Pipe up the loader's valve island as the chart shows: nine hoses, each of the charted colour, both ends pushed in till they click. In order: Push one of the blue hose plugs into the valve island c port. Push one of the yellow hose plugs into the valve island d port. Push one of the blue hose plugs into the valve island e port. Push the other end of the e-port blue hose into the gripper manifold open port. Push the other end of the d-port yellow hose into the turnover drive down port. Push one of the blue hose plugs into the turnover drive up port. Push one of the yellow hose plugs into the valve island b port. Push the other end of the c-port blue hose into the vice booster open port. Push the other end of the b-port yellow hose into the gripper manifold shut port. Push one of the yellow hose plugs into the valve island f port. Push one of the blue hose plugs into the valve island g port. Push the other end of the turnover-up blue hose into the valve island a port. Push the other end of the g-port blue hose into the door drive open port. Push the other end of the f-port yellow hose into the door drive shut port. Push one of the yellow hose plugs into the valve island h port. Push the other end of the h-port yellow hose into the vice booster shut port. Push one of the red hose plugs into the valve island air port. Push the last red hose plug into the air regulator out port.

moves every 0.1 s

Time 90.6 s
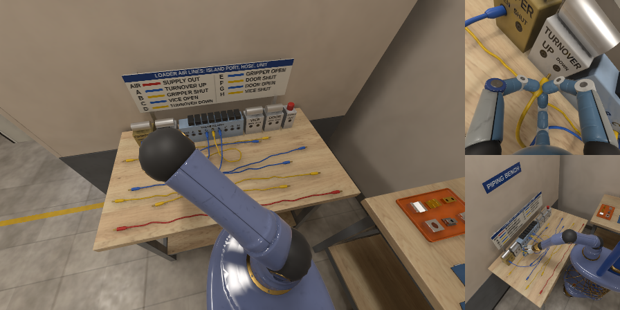C552 R428660392457561567583497556009t500486633i507504631m488508633e472562298 E488552

R498508509
hold
R500499500t499512490i499500501m514486484
Rt499510492i501501501m511488488
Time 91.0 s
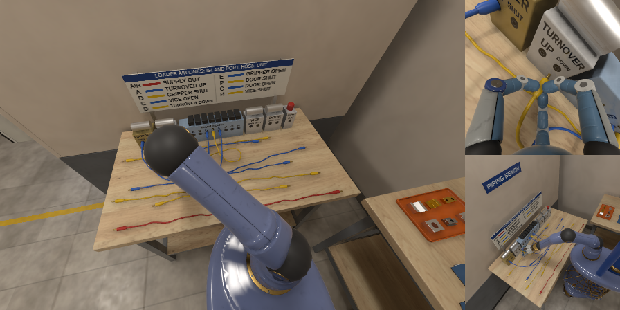C552 R427662394460564566584498554009t500486633i508504631m488508633e473563301 E488552

hold
Rm512487487
Rt499511491i499500500m512487486
hold
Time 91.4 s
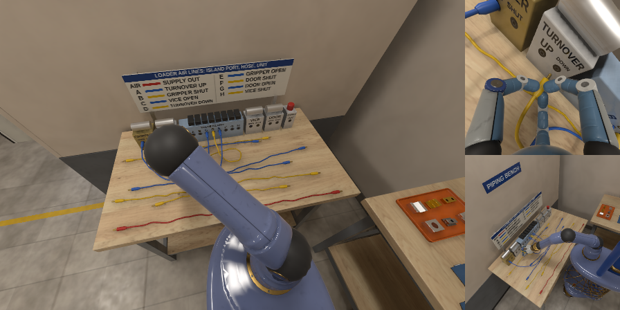C552 R427662394459564566584498554010t500486632i509505632m488508632e473563301 E488552

Rt499511491i498499500m513486485
Rt499512491m514486485
R499499504501503500500t499512491
R497498509502506501500
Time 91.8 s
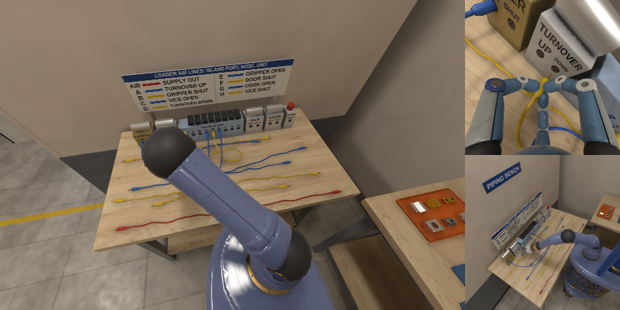C552 R427661396461563567586498551010t500486632i509505632m488508632e472563301 E488552

R497498508501505501500
R499499503501502500500t499512490i497499499m514485484
R501499501t499512491i498499500
Rt499512491
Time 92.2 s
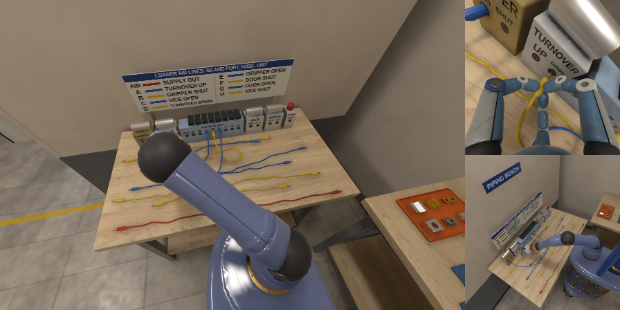C552 R426661397463562569587498549010t500486632i509505632m488508632e469565299 E488552

Rt499512491
Rt499512491
hold
R499499501
R499499503
R499500506
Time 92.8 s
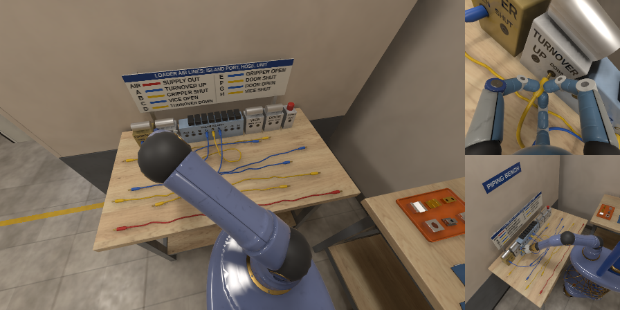C552 R426661398463562569587498549010t500486632i509505632m488508632e469566300 E488552

R499500506
hold
R500499501
Rt499512491m513485485
